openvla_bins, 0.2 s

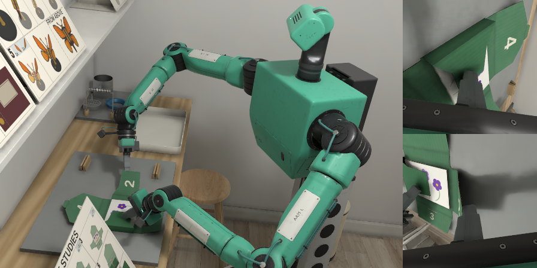R -272 139 1697, 2 100 -6, -24 6 97, 0. L -248 269 1542, -70 35 62, -50 -86 -7, 0. Base. Camera 1840, 10 -87 -48

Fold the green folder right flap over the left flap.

128 126 102 151 128 134 1 128 128 128 128 128 128 0 128 128 128
